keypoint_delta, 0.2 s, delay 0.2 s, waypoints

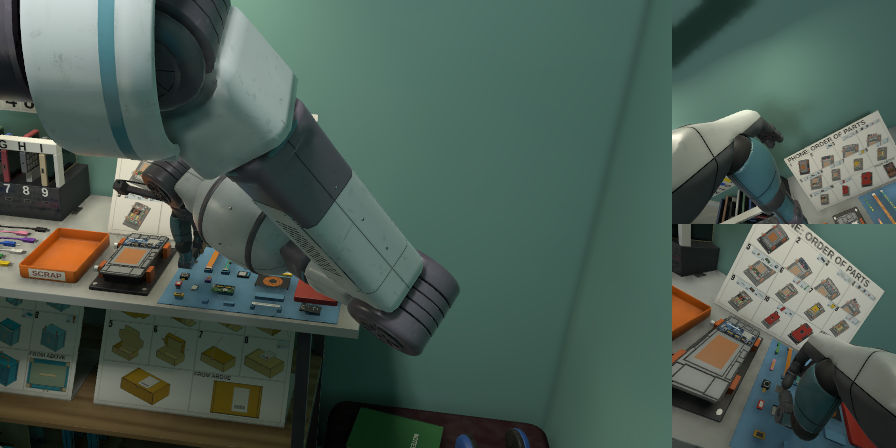R -219 658 1205, 1 100 -1, 21 1 98, 0, tips 24 44 134, 27 69 136, 9 55 81. L -343 199 1368, 0 100 -1, -2 -1 -100, 119, tips 22 14 152, 30 -130 154, 6 -130 154. Camera 707, 3 42 91, 100 -7 0

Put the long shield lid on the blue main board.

R427498558500501501499500501t501505498i501495498m500500500 L501498499499501501499500501
